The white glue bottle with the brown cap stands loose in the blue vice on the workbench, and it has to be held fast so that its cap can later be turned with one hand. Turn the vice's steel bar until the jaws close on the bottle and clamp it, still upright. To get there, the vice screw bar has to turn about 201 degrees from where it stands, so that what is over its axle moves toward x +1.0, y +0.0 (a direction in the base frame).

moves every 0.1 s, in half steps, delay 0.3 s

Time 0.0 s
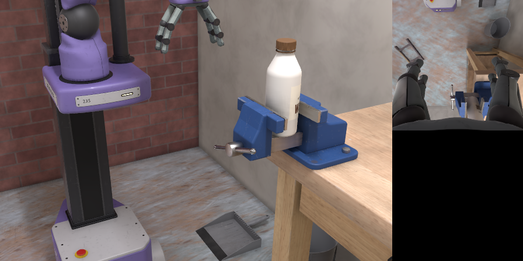C524 R494563516500600500590500544126t518426647i518574647m482574647r482426647e432473564

hold
R497506490500498496500
R494514477497496488500
R490526459496494478500
R485536447495490470500
R484540439495488466500
R484540437493488467500
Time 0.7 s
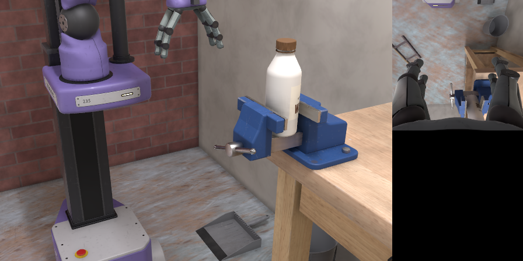C524 R493566511509600498588493547126t518426647i518574647m482574647r482426647e430473563

R484540435493490467500
R484542435493490467500
R484542437493488467500
R484542437493488467500
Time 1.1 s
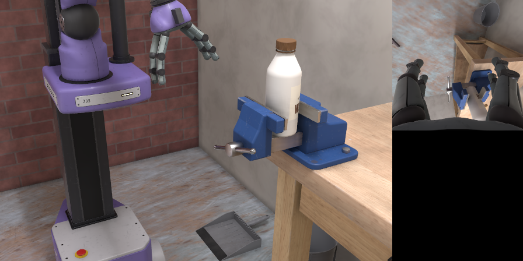C524 R491574498531595496580476554126t518426647i518574647m482574647r482426647e428474559

R484542435493488467500
R484542435493488467500
R486540435493488467500
R486542437493488467500
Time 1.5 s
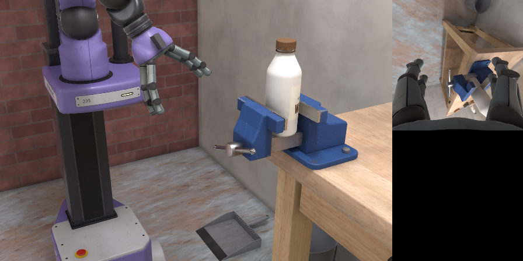C524 R488584484554584496567460562126t518426647i518574647m482574647r482426647e423478545

R486544437493488467500e426580407
R486544437493490467500e390606406
R486542437493490467500e371632412
R484540435492490465500e384648427
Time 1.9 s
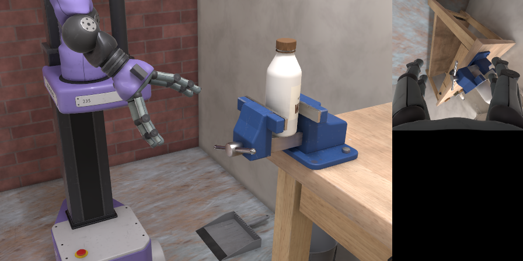C524 R485594468576565498547447570126t518426647i518574647m482574647r482426647e407495519

R486536443495490468500e418636448
R490530457496492476500e452608467
R493518475497496486500e474568482
R499508492
